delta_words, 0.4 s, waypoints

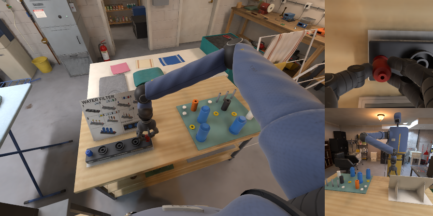R -97 793 460, -3 100 1, -97 -3 -24, 21, tips 0 -20 175, 15 23 177, -15 24 177. Head -9 48. Camera 877, 0 74 67, 100 0 0

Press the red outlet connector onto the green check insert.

R left 1 down 12 tipaway 0 close 15t500523490i500480492m500480493 E500500
